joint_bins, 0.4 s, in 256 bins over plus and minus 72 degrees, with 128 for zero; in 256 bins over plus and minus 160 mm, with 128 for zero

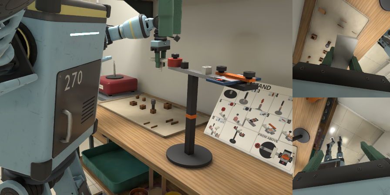R joints 122 44 -74 104 -64 115 -111, 373 -216 495, 0 0 -100, 0 -100 0, 110. L joints 106 112 -83 112 92 -103 -22, 212 602 309, 0 1 -100, -38 -92 -1, 39. Torso joints 510. Base. Camera 432 -654 498, -22 94 -27, 97 23 0

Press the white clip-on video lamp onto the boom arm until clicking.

128 128 128 128 128 128 128 255 128 109 138 133 136 118 123 0 128 128 128 128
